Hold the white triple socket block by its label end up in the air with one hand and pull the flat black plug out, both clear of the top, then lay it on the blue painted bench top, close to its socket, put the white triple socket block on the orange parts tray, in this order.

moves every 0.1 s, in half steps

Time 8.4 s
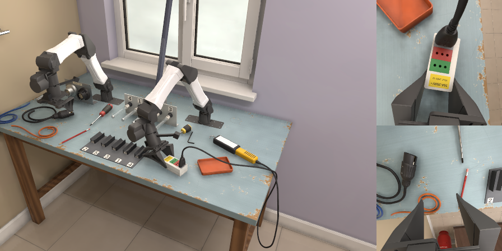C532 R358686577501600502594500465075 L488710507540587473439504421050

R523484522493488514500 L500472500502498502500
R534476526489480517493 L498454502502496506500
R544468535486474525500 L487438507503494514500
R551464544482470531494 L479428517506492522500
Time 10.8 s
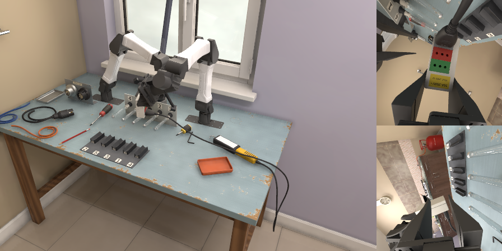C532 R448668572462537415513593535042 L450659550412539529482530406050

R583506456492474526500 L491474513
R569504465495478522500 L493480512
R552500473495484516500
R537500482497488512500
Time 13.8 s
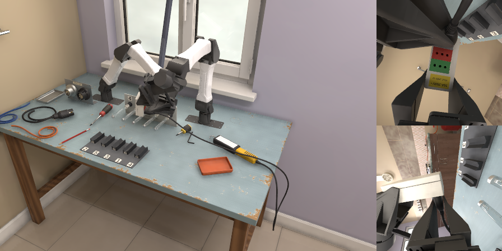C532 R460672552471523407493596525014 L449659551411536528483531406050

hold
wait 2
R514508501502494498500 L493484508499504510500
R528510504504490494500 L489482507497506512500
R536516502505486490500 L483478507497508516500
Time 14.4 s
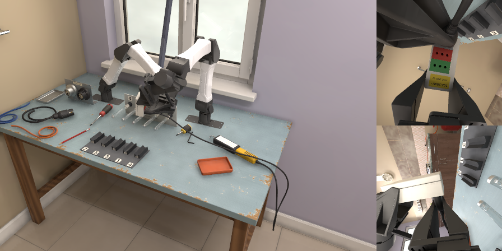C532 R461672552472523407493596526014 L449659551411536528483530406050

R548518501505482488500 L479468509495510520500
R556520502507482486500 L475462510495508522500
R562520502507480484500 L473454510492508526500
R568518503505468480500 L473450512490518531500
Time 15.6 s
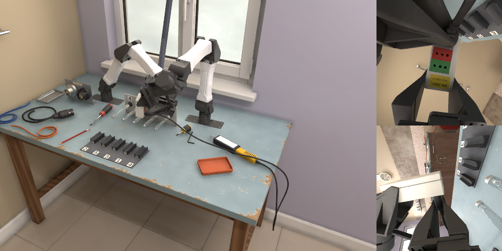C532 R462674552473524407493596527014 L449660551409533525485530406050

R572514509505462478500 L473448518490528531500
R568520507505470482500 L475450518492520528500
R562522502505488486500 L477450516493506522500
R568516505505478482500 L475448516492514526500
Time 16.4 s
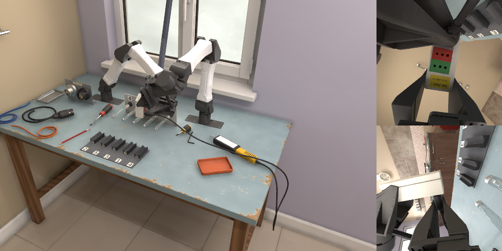C532 R462674552474524407492596527014 L449660551409531526484531406050

R573514511505460478500 L475448520490530529500
R570520507507470480500 L475452518492520524500
R566522502507488484500 L477450514493504520500
R570518507505478482500 L477448516490514525500
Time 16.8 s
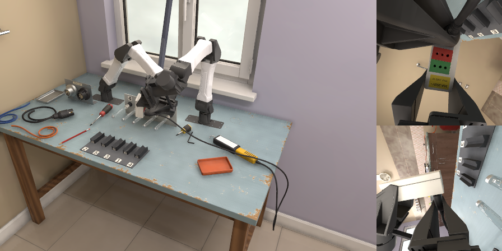C532 R462674551474524407493596527014 L449660550408531525485530406050

R575516511505458478500 L474450522490530529500
R572522509507468480500 L475450520490522525500
R570524505507486482500 L475448516491506521500
R574518507507476480500 L475446518490516525500
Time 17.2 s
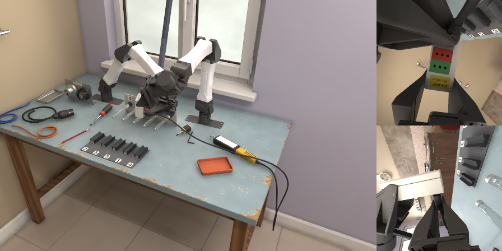C532 R463674552472524407493596527014 L449660550408530524486530406050

R579516511508458476500 L474446522488532529500
R578522509507468480500 L475448520490522525500
R572526505507486484500 L475448516491504521500
R578522507507474480500 L475446518488514525500
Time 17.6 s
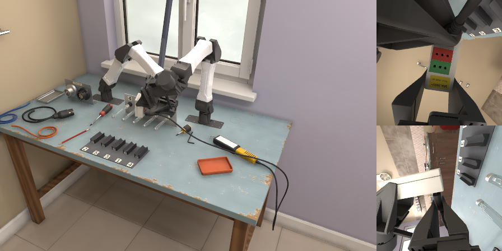C532 R463673551472524407493596527014 L448660551407529523486531406050

R583520514508456476500 L476446522486532529500
R579524511507466478500 L475448520488524525500
R566528504507488484500 L477448514491504519500
R538520503507488492500 L487458511493508518500
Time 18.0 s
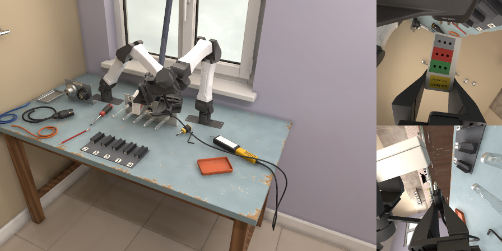C532 R470674553484526405497596527014 L446657552407524529478527406050

R524506504505476492500 L497478510495518516500
R512502501502490496500 L496490506497508508500
R500500496500514500500 L498490498500488500500
R496498496500520502500 L498490494500484498500
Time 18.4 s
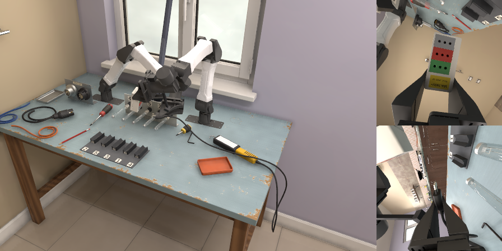C532 R473677552487530405499595530014 L445654553406520529476524406050

hold
hold
hold
hold
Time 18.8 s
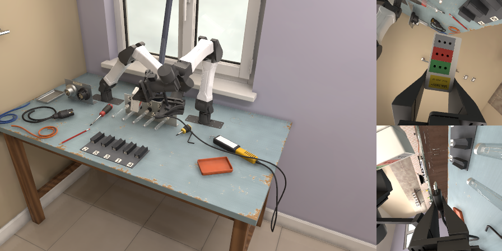C532 R473677552483530406500595530014 L445654552406521525480525405050

hold
hold
hold
hold
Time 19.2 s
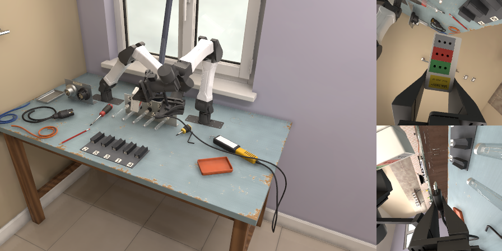C532 R473677552483530406500595530014 L445654552406521525480525405050

hold
hold
hold
hold
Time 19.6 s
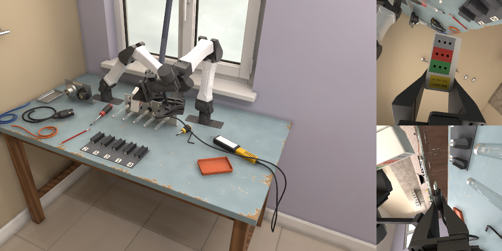C532 R473677552483530406500595530014 L445654552406521525480525405050

hold
L507492492502494500500
L516492477510484497500
L529494452521470489500
L545496427533456482500
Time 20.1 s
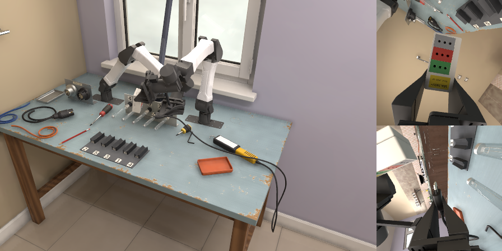C532 R473677552483530406500595530014 L448654548404524517492534406050

L556496412541444481500
L564500408548440479500
L570504411551438481500
L572508413555438484500
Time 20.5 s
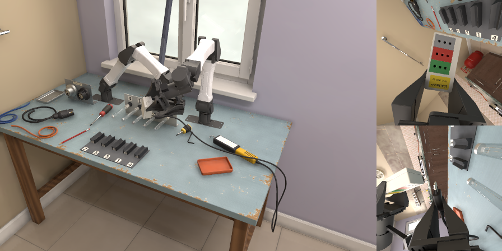C532 R473677552483530406500595530014 L460656530408538489534559427050

L572514421555438488500
L569516426557438490500
L569520430559436492500
L567522434558438496500
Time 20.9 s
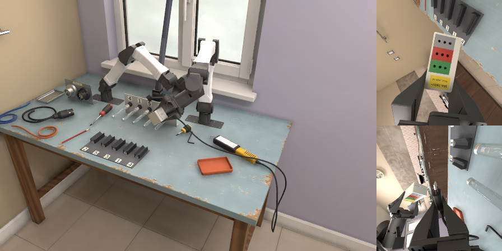C532 R473677552483530406500595530014 L474661516422555470562575476050

L564528440556438498500
L560532446556438500500
L556536448558438500500
L554540449560438502500
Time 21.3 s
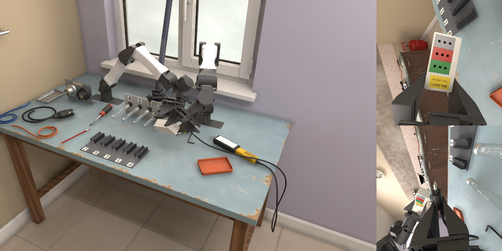C532 R473677552483530406500595530014 L486669505438570466562571534050

L551548451558436502500
L549554459558436502500
R500502500 L545560461558438502500
L543566463558438502500
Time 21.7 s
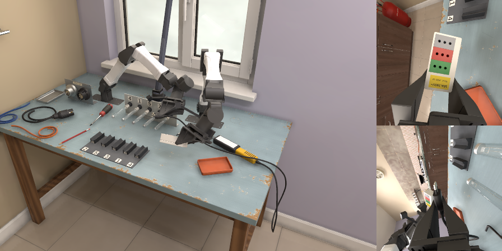C532 R473677552483530406500595530014 L496680498452584474537546581050

L540574465558436500500
L536580468556438500500
L530580474546448499500
L521576479536460498500
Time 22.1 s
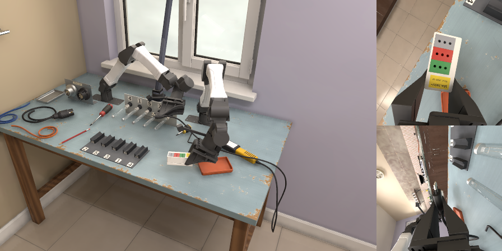C532 R473677552483530406500595530014 L503697492461592490500511599050

L511564487522474499500
L503552490510486503500
L500540494
L500532496500498502500
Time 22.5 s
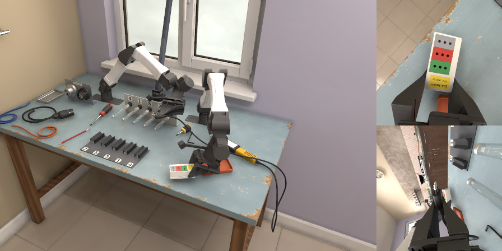C532 R473677552483530406500595530014 L505708490463593495488500599050

L498522498
L498514498500500502512
hold
hold
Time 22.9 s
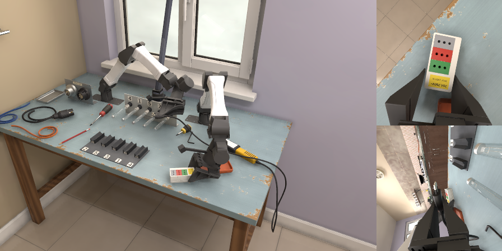C532 R473677552483530406500595530014 L505712490463593496488500599062

hold
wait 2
L500488500
L502474500
L506452500
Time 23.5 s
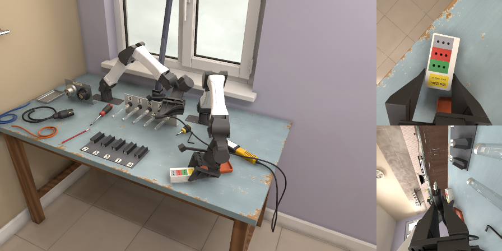C532 R473677552483530406500595530014 L505710491463593496488499599062

L514436501498498500494
L534436504499496492500
L555452510501496482486
L581476518504494472500
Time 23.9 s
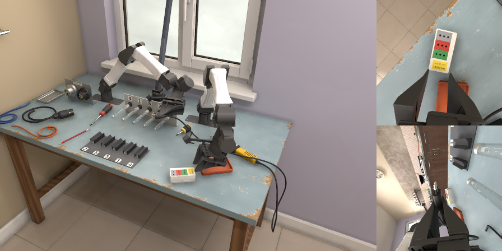C532 R473677552483530406500595530014 L513700492471596497486499599046

L599494523504492466491
L605504523504492464500
L601506519504492466497
L579504515506494472500
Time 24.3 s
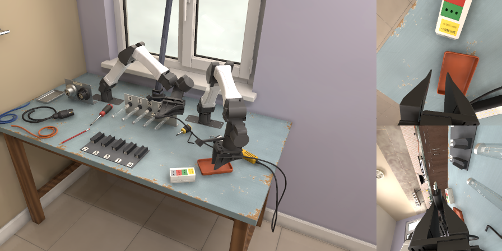C532 R473677552483530406500595530014 L531701496491600498481500598034

L553500510503496480500
L530496504
hold
hold
hold
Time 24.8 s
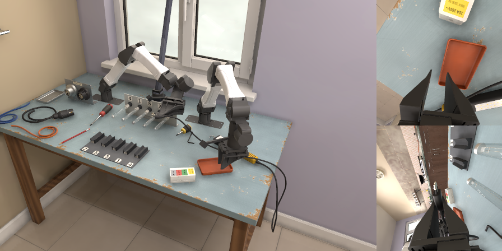C532 R473677552483530406500595530014 L537702497500600500479500598034

L502502502500500498500
L500510506502498498496
L501524512502496498500
L497532514502496498497
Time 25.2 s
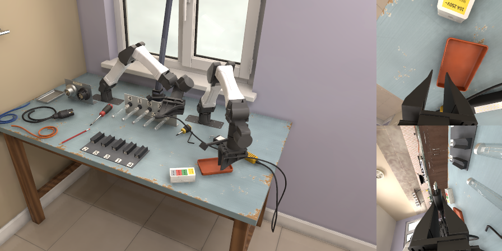C532 R473677552483530406500595530014 L537705499501600502478498598027

L497534510502498498500
L498530504
L498524500
L498520502
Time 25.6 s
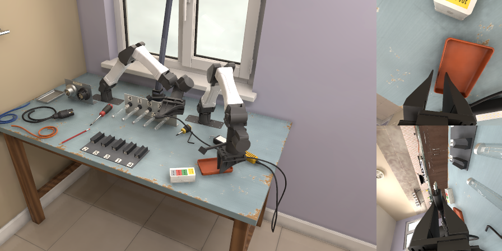C532 R473677552483530406500595530014 L537710499501600502477498597027

hold
hold
hold
L498508502502500500473
hold
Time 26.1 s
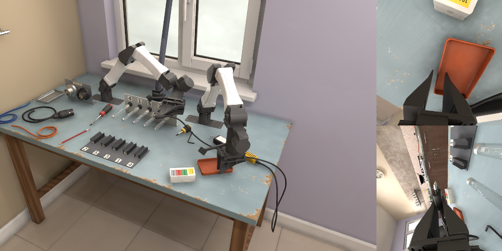C532 R473677552483530406500595530014 L537711499501600502477498597020

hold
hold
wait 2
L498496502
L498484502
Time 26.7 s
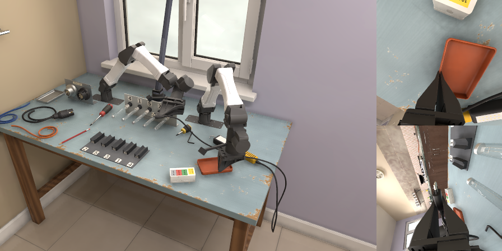C532 R473677552483530406500595530014 L537710500501600502477498597002

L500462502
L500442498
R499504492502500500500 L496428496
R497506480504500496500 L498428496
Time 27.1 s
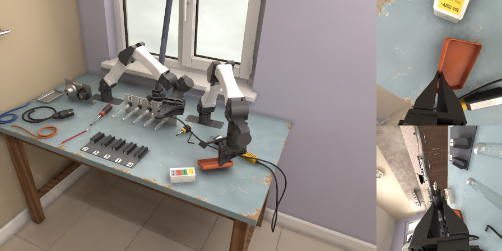C532 R473677551483531406500595531014 L536701500501600503477497597006

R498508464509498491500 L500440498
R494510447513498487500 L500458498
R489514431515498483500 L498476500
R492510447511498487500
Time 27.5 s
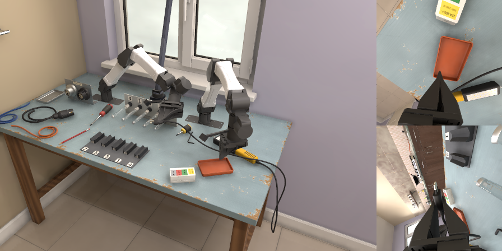C532 R472679543487538408508592538014 L536694500501600503477497597000

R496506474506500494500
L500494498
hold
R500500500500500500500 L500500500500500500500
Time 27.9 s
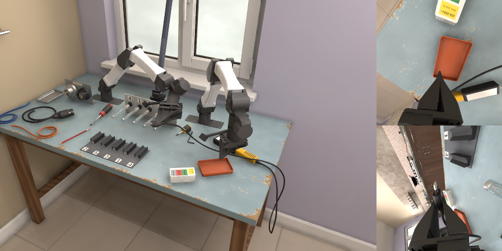C532 R471680539488541409510591540014 L537694500501600503477497597000

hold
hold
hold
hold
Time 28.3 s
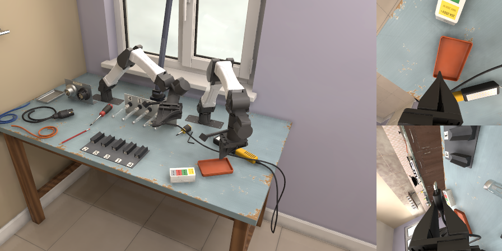C532 R471680539488541409510591540014 L537694500501600503477497597000

hold
hold
hold
L498510498500500500510
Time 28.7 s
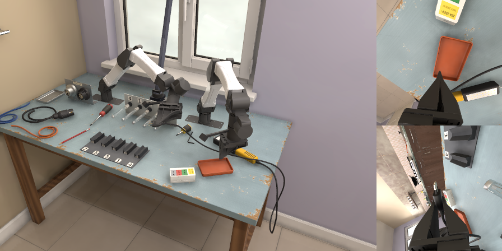C532 R471680539488541409510591540014 L537694500501600503477497597000

L498522496500500500521
L496542494
L495556492502500500506
L494560494
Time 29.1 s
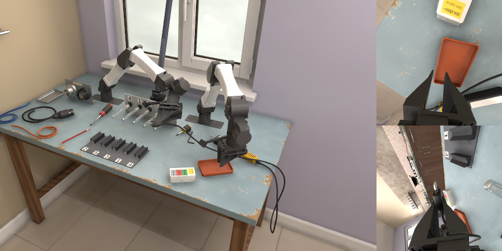C532 R471680539488541409510591540014 L536702498501600503477497597027

L494556496
L496548498
L498540498
L498530500
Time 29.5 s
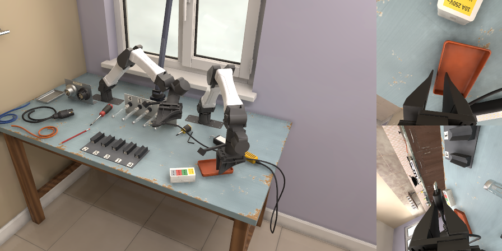C532 R471680539488541409510591540014 L536710498501600503477497597027

L498524502
hold
hold
hold
L498506502502500500496
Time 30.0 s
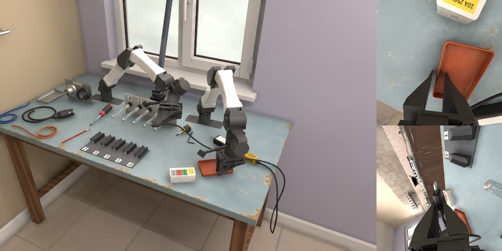C532 R471680539488541409510591540014 L536712498501600503477497597027

hold
L498504502500500500496
hold
L500506502502500500496
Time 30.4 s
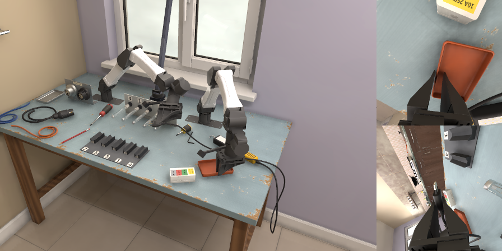C532 R471680539488541409510591540014 L536712498501600503477497597019

hold
L496504502502502500496
hold
L500506502500500500497
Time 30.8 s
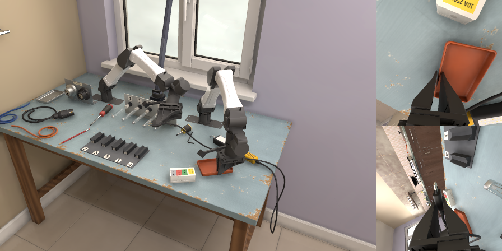C532 R471680539488541409510591540014 L536712498501600503477497597011

hold
L496506502502500500497
hold
hold
